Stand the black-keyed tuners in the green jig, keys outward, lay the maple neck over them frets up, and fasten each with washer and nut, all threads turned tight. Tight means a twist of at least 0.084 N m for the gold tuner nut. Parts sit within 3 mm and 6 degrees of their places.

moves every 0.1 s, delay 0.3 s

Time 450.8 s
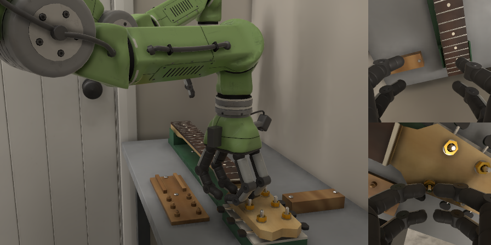C514 R519577422500600499568500426008t519489631i518512631m482511630r482489630e459505375 L514552541500600500400500503066t519541646i518459646m482459646r482541646e459511491

Rt500504498i500494498m500496498r500504498
Rt500511494i500485492m500488491r500513491
Rt500516490i500477485m500480484r500520484
R499500499t500517488i500475482m500479483r500521483
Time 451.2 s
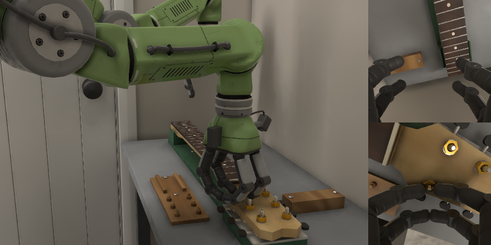C514 R519577422500600499567500426008t518488631i518512630m482506631r482493631e459505375 L514552541500600500400500503066t519541646i518459646m482459646r482541646e459511491

R499500499500504500500t501518488i500474481r500522483
R498500499500509500500m500478483
R498500500500513500500
R498501501500515500500
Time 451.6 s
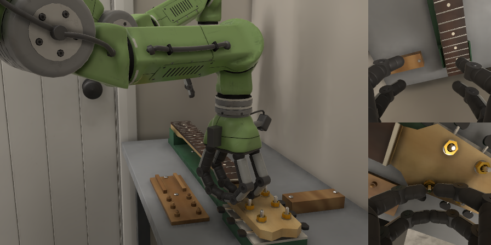C514 R519577422500600500567500426007t518489631i518512631m482506629r482494629e459505375 L514552541500600500400500503066t519541646i518459646m482459646r482541646e459511491

R499501501500516500500
R499501501500515500500
R499501500500513500500
R499500500500511500500
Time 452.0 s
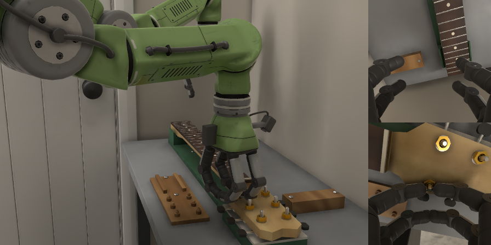C514 R518577423500600500551500414007t519489631i518512631m482506629r482494629e459506375 L514552541500600500400500503066t519541646i518459646m482459646r482541646e459511491

R500501500500511500500
R500501500500511500500
R500501500500510500500
R500501500500510500500
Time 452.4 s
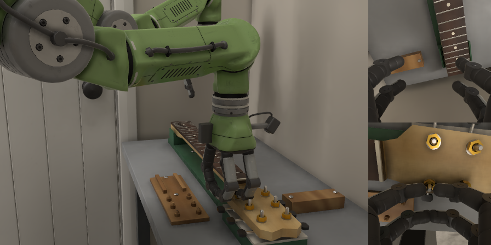C514 R518577424500600500534500406007t519489631i518512631m482506629r482494629e459507375 L514552541500600500400500503066t519541646i518459646m482459646r482541646e459511492

R500501499500510500500
R500501499500509500500
R500501499500509500500
R500501499500509500500
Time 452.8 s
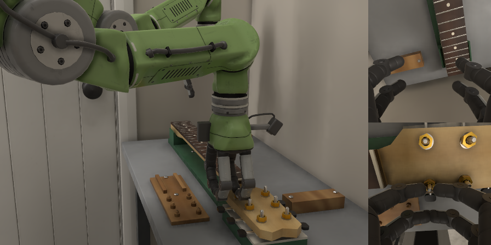C514 R518577425500600500518500402007t519489631i518512631m482506629r482494629e459508375 L514552541500600500400500503066t519541646i518459646m482459646r482541646e459511491

R500501499500508500500
R500501499500508500500
R500500499500508500500
R500500499500507500500
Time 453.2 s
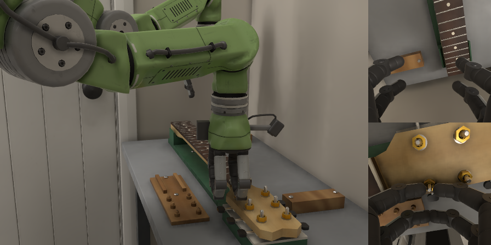C514 R518577425500600500505500400007t519489631i518512631m482506629r482494629e459508375 L514552541500600500400500503066t519541646i518459646m482459646r482541646e459511491

R500501499500507500500
R500501499500507500500t499518487i501474480
R500501498500507500500i501474480
R500501498500507501500i501474480
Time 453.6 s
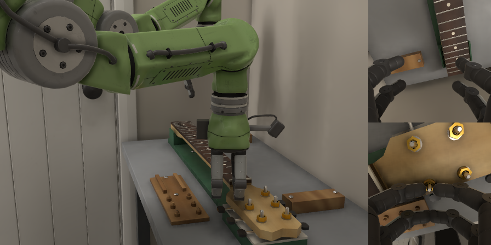C514 R518577426500600500494500400007t519489631i518512631m482506629r482494629e459509376 L514552541500600500400500503066t519541646i518459646m482459646r482541646e459511491

R500501498500506501500i501474480
R500501498500506500500i501474480
R499501498500506500500i501474480
R499501498500506500500i501474480
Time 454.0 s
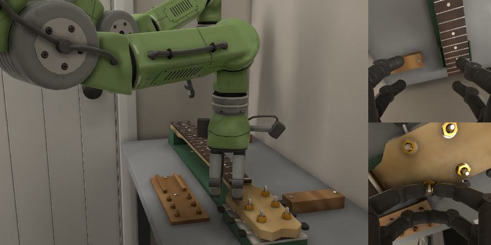C514 R518577426499600500484500401007t518489631i518512631m482506629r482494629e459509376 L514552541500600500400500503066t519541646i518459646m482459646r482541646e459511491

Ri501474480
Ri501474480
Ri501474480
Ri501474480
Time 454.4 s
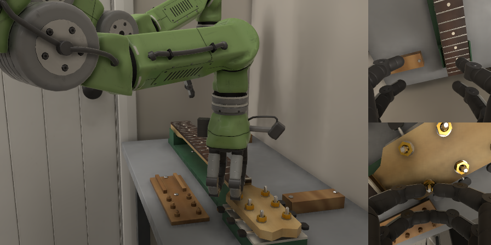C514 R518577427500600501476501403007t518489631i518512631m482506629r482494629e459510376 L514552541500600500400500503066t519541646i518459646m482459646r482541646e459511491

Rt500514490i501479486m500483488r500517488
Rt500505497i500492496m500493496r500506496
Rt500499500i500501500m500500501r500500501
Rt500499500m500501500r500499500
Rt500498500i500503500m500502500r500498500
R500500498500501500500t500497500i500504500m500503499r500498499
R500500499t500495500i500504500m500506500r500494500
Ri500502500m500506501r500494501
Rt500499500m500505501
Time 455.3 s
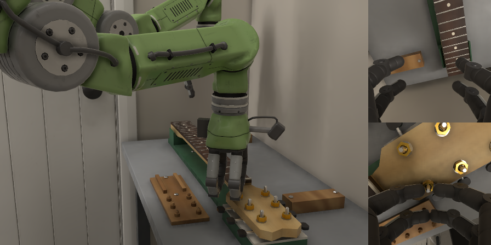C514 R518577426500600500476500403009t518487631i518512631m482507630r482493630e459510376 L514552541500600500400500503066t519541646i518459646m482459646r482541646e459511491

Rt500502499i500499499r500497500
R499499499500499500500r500498500
R499498498500494500500m500501500
R499498497500487500500
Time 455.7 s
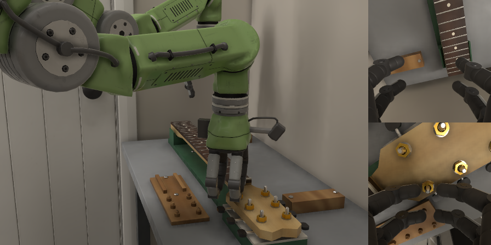C514 R518577426500600500475500403017t518483631i518516631m482512630r482488630e459510376 L514552541500600500400500503066t519541646i518459646m482459646r482541646e459511491

R499498495500475500500
R499499493500464500500
R500499492500459500500e499491498
R501499493500457500500
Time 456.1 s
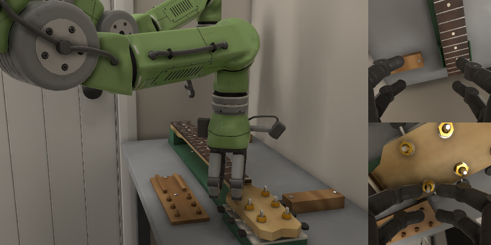C514 R518577426500600500485500401014t518485630i518515630m482514631r482485630e459509376 L514552541500600500400500503066t519541646i518459646m482459646r482541646e459511491

R502500493500462500500i500501501
R502501495500469500500
R501501497500478500500
R500502497500486500500
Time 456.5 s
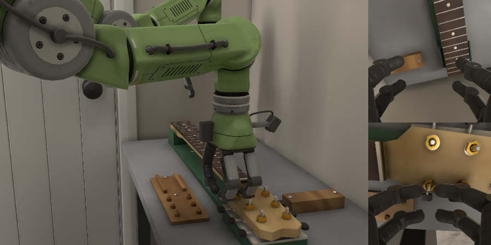C514 R518577423500600500543500410013t518485630i518514630m482515631r482485630e459506375 L514552541500600500400500503066t519541646i518459646m482459646r482541646e459511491

hold
hold
R499499499500500500500
hold
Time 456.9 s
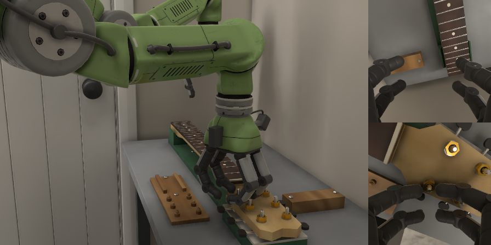C514 R519577422500600499572500430014t518485630i518515631m482515631r482485630e459505375 L514552541500600500400500503066t519541646i518459646m482459646r482541646e459511491

hold
R500500500
R501500500
hold
hold
